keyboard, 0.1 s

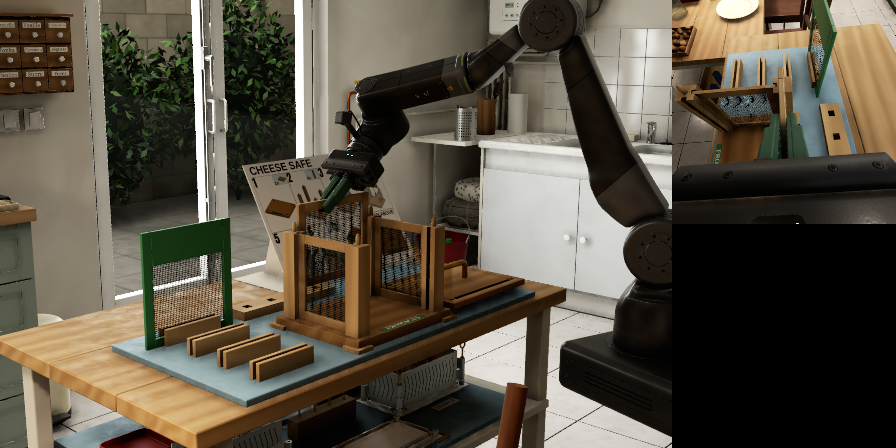R -20 305 1654, -53 64 -55, -72 0 69, 6. Base. Camera 535, 0 20 98, 100 0 0

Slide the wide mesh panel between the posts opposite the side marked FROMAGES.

> f14 s1 x5
